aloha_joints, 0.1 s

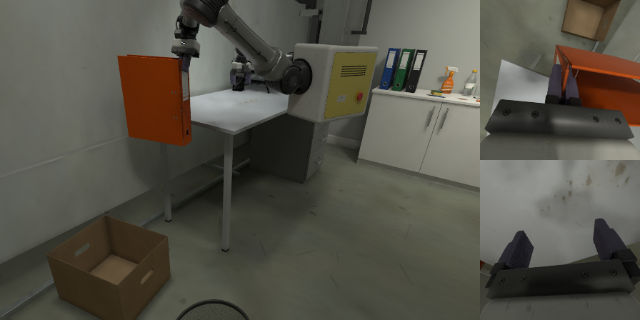R joints 90 7 -78 69 -94 101 -119, 597 16 881, 0 0 -100, 0 -100 0, 94. L joints 4 124 1 117 113 -96 149, 329 489 993, -20 27 -94, 81 58 0, 2. Torso joints 128. Camera -725 983 1120, 73 -55 -40, -58 -81 5
[0.073, 2.171, 0.009, 2.046, 1.973, -1.682, 2.598, 0.03, 1.572, 0.121, -1.362, 1.196, -1.647, 1.766, -2.073, 1.00, 0.128]

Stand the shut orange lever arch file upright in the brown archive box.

[0.085, 2.180, 0.012, 2.045, 1.973, -1.684, 2.598, 0.00, 1.582, 0.117, -1.362, 1.191, -1.639, 1.770, -2.073, 1.00, 0.105]
